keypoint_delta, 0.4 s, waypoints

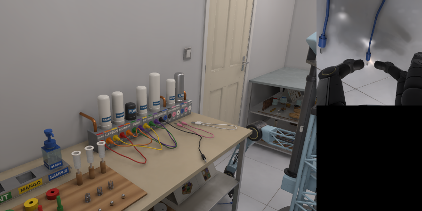R 607 1368 1621, 20 98 8, -19 -5 98, 25, tips 0 -25 158, 30 122 159, 0 23 160, -30 124 157. Base. Camera 1415, 0 33 95, 100 0 0

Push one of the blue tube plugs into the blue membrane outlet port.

R500515499500499496498499505t500500500i500504496m500500500r500500501 B500500500
